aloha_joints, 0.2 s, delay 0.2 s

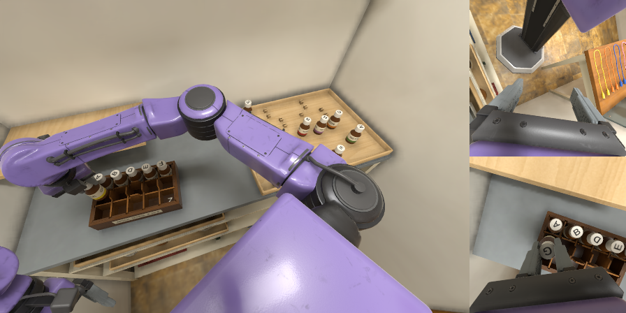R joints 95 -1 82 68 -73 -92 -82, 577 91 148, 34 1 -94, 2 -100 0, 28. L joints 167 0 10 139 22 -68 66, 239 200 165, -50 1 -86, -54 77 32, 94. Torso joints 735. Base. Head -44 55. Camera 102 -50 640, 41 -40 -82, -69 -72 0
[2.914, 0.002, 0.176, 2.424, 0.379, -1.190, 1.152, 1.00, 1.661, -0.024, 1.432, 1.190, -1.282, -1.614, -1.429, 0.30, 0.735, 0.000, 0.000, 0.000, -0.768, 0.963]

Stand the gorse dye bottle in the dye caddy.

[2.916, 0.002, 0.176, 2.425, 0.379, -1.192, 1.153, 1.00, 1.606, -0.024, 1.415, 1.190, -1.352, -1.568, -1.440, 0.00, 0.735, 0.000, 0.000, 0.000, -0.767, 0.963]
